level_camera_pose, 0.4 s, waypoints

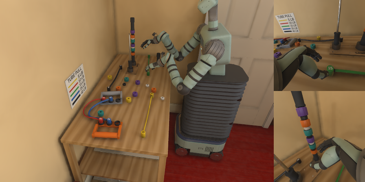R 51 571 1579, -74 61 -28, -31 6 95, 42, tips 13 12 105, 18 66 105, 4 67 105. L 103 702 1404, -24 79 57, 92 1 38, 42, tips 12 -12 104, 18 -66 106, 4 -67 105. Base. Camera 773, 0 55 84, 100 1 0
R513643645426561472469506595042t500500500i500500500m500500500 L526675601476579557592501538042t500500500i500500500m500500500 B500500500

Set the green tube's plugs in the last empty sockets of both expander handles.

L523685608i500499500
